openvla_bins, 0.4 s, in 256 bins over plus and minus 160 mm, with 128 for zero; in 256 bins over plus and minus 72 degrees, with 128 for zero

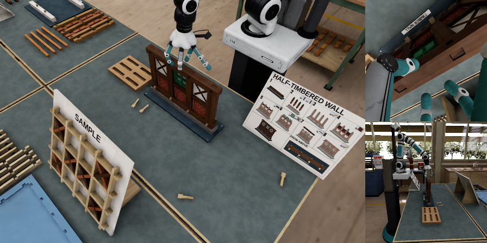R -4 -251 1032, -7 64 77, -69 53 -50, 56, tips 0 -31 147, 116 -37 126, 23 31 147, -23 31 147, -109 -35 132. Base. Camera 1007, -1 -59 -81

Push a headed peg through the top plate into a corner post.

128 124 122 128 128 128 91 128 128 128 128 128 128 128 128 128 128 128 128 128 128 128 128 128 128
